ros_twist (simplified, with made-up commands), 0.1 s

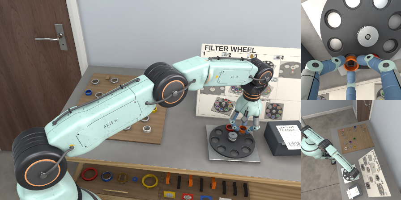R 322 -613 47, -1 1 -100, 80 61 0, 26, tips 0 -20 147, 18 11 146, -19 11 147. Base. Camera -483 -313 829, 78 5 -63, 5 -100 -2

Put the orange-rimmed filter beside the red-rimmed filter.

twist: {linear: {x: 0.000, y: 0.001, z: -0.029}, angular: {x: 0.00, y: 0.00, z: 0.00}}
gripper: {position: 0.011}
thumb: {thumb_x: 0.000, thumb_y: 0.000, thumb_z: 0.000}
index: {index_x: 0.000, index_y: 0.000, index_z: 0.000}
middle: {middle_x: 0.000, middle_y: 0.000, middle_z: 0.000}
cmd_vel: {linear: {x: 0.000, y: 0.000}, angular: {z: 0.00}}
